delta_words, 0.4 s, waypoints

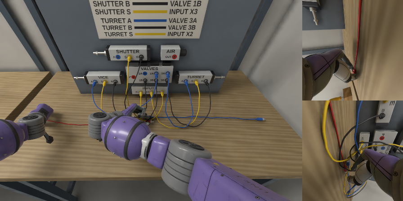R -19 489 371, 83 56 4, -4 -1 100, 10, tips 15 29 124, 15 64 125, 6 44 74, -10 40 66. L -539 515 405, -81 56 18, -20 1 -98, 2, tips 15 -34 125, 15 -59 127, 6 -43 74, -10 -40 66. Base. Head 0 45. Camera 526, 0 70 71, 100 0 0

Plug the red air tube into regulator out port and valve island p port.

R near 1 ccw 1 close 1t501501500i500500500m500500500r500500499 L left 1 down 1 near 1 tipaway 0 close 2t502485495i503518494m500500497r500500497 B500500500
